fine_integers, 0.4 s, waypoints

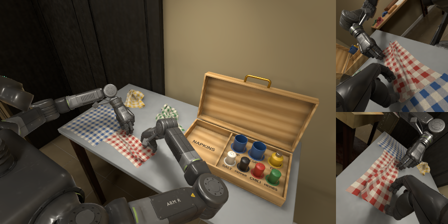R 475 -23 15, 0 0 -100, 20 98 0, 37, tips 15 21 124, 24 73 125, 6 73 125, -10 40 66, -21 39 60. L 506 164 16, 0 0 -100, 20 98 0, 36, tips 15 -21 124, 24 -72 126, 6 -72 126, -10 -41 66, -22 -39 59. Base. Camera 0 -440 724, 66 43 -62, 54 -84 -1
47505,-2327,1512,3205,31251,29,3712,1508,2081,12381,2395,7292,12516,645,7295,12504,-1025,4035,6596,-2146,3936,6000,50554,16372,1590,3195,31233,-4,3630,1501,-2104,12419,2416,-7221,12564,598,-7246,12564,-984,-4075,6568,-2151,-3897,5947,0,0,0

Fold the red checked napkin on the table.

47488,-2407,1239,3208,31253,14,3341,1582,2507,12385,2392,7105,12514,644,7095,12504,-1025,4035,6496,-2120,3930,5941,50600,16410,1116,3181,31228,-1,3698,1512,-2038,12423,2319,-7290,12547,595,-7253,12561,-986,-4078,6584,-2104,-3950,5891,10,-1,-1
